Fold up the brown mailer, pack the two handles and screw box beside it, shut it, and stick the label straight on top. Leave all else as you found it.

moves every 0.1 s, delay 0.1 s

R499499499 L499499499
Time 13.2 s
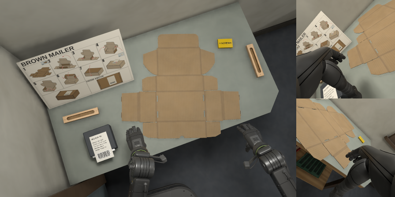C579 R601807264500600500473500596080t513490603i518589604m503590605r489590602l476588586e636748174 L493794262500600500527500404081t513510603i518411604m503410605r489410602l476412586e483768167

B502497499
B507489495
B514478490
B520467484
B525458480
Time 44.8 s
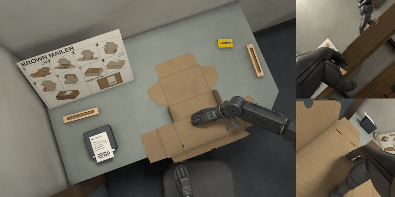C579 R567834286497600500404497473080t512490603i518589604m505591605r489590602l476588586e647763259 L540829228488583554517555418044t513489604i518433605m504433605r490432602l477430592e497764150

Rt502505501
Rm498490502
L496506502503501500500
L490515506508503501500
Rm498490502 L484516514508504502500
Rt502505501 L480506526503503501500
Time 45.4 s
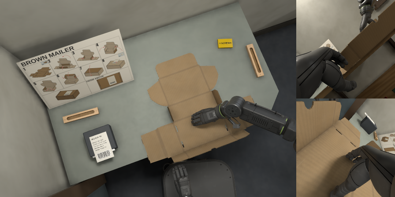C579 R567834286497600500404497472080t512490603i518589604m504591605r489590602l476588586e647763259 L538832230489580559515560422044t513489604i518433605m504433605r490432602l477430592e496766153

Rm498489502 L481495536497501500500
Rt503506501 L487489540495500499500
Rt502505501m498489503 L495489540495500499500
Rt502503500 L505489539494500499500m500498500
Rt502501500 L513489533491500499500
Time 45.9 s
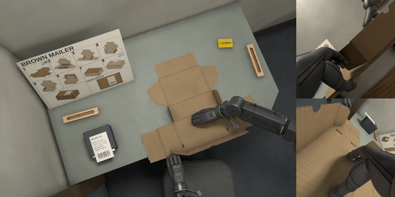C579 R566834286498600500404498472080t513492604i518589604m504591605r489590602l476588586e647763259 L533830243490582556515557419043t513489604i517433605m504434605r490432602l477430592e492767157

L520487527489500498500m500499500
Rt502502500 L526485518487500497500
Rt502502500m498489502 L530484510486500497500i501497500
R503509500 L529486504487501498500t500494500i500505500m500506500r500506500l500506500
L524492502t500489500i500512500m500511500r500511500l500512500
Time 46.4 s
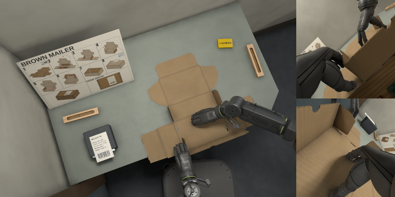C579 R566834286497600500404497472080t513492603i518589604m504590605r489590602l476588586e647763259 L542825251492591542517542411044t513489604i517433605m504432605r490432602l477431592e498772160

L518497503t500488500i500512500m500512500r500512500l500512500
L515499503t500501500i500513500m500512500r500512500l500512500
L514500504t501495499i500503499m500500499r500505500l500504500
Rt501502501 L514500504t502481495i500507497m500500498
L512501503t504468488i500509495m500502497
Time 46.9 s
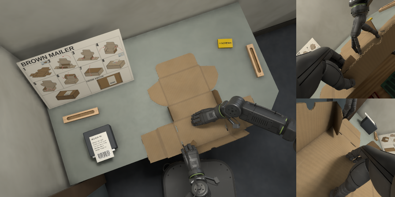C579 R566834286498600500404498472080t513491603i518589604m503590605r489590602l476588586e647763259 L549823252493593537516537409022t512480604i517447605m504444604r490447602l477446592e505775161

L509501501t503473490i500510496
L505501500t501489497i500509498m500505500r500503500l500502500
L504501499t500500501i500508498m500502501r500504500l500504500
L504501499t501497500i500510497m500502501
L504502498t501490496i500510496m500502499
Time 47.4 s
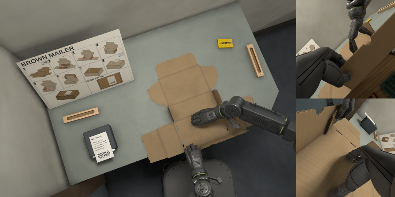C579 R566834286497600500404497472080t513491603i518589604m503589605r489590602l476588586e647763259 L552823252493593537516538409006t512468602i517451604m504449603r490449602l476448592e507776161

Lt502485494i500510496m500503499
Rm499490503 L503503499t503482492i500511496m500503499
L504502499t503480490i500513494
L504503499t503481491i499514494
L503495498t501491496i499508497e498498499
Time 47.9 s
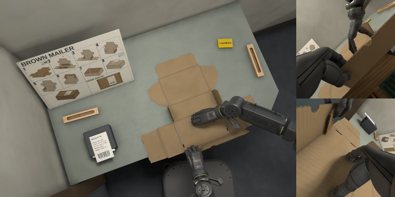C579 R566834286497600500404497472080t513491603i518589604m503589605r489590602l476588586e647763259 L552824251493593537516538409003t513467601i518451604m504453603r490450602l477449592e508776160

L501480495t500501500i500501500m500499500e494495495
L497467490496500499500t500502500i501499500r500499500l500499500e490491491
Rm499491502 L492459482490500498500t500501500i500499500m500498500r500498500l500498500e486487487
L483468477491499499500t500498500i500501500m500499500r500499500l500499500e481482484
L474486474498497501500t500503501i500498500m500496501r500496500l500496500e477475479
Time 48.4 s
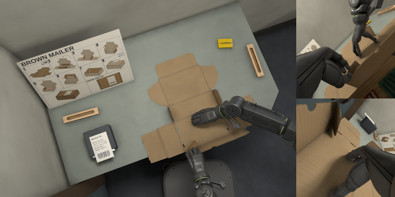C579 R566834286497600500404497472080t513492603i518589604m503589605r489590602l476588586e647763259 L552814247495595532517532407007t513469602i517449604m504451603r490449602l476448592e505773158

L466505474509495503500t500511502i500490501m500489502r500492500l500491500e476471476
Rm498492502 L461519474517493505500t500518502i500484501m500485502r500487500l500485500e478470477
L458527473521493506500t500521502i500481501m500485502r500484500l499482500e482475483
L458530473522493506500t500521501i500481500m500483501r500481500l500483498e485483491
L459531475523493506500m500485500l501489498
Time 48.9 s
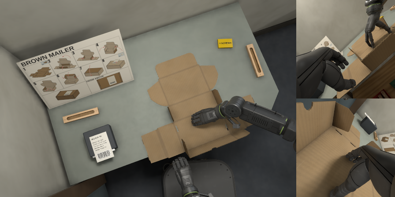C579 R566834286497600500404497472080t513492603i518589604m503589605r489590602l476588586e647763259 L537817236487588545522547415044t512489605i517431606m504434605r489433603l476429592e496762149

Rm499492502 L461533477523493506500r500491499
L466537482520494505500
Rm499493502 L473545487515496504500l500499500e520519508
L481554495e527526513
L489563500503498501500
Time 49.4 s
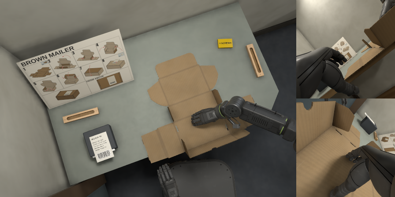C579 R566834286497600500404497472080t513492603i518589604m503589605r489590602l476588586e647763259 L521834228476570567524572434066t512500605i517422605m504422605r489421602l477420590e498765151

L495555503
L499536503
L500516502499500500500
hold
Rm499494502
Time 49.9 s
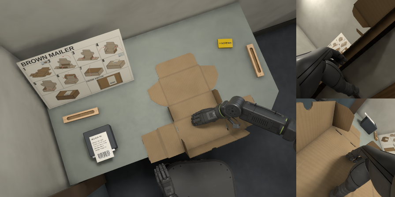C579 R566834286497600500404497472080t513492603i518589604m503589605r489590602l476588586e647763259 L520848229475569568524572435066t512500605i517422605m504422605r489421602l477420590e505773158

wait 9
Rm499495503
hold
Rt502502500
hold
hold
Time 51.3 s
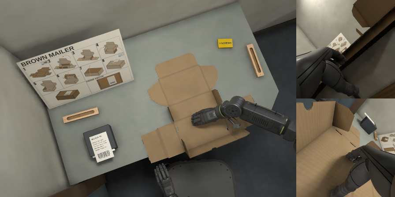C579 R567834286497600500404497472080t513492603i518589604m503590606r489590602l476588586e647763259 L520849229475569568524572435066t512500605i517422605m504422605r489421602l477420590e505773158

Rm499494502
hold
Rm499494501
hold
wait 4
L496504514500499500500
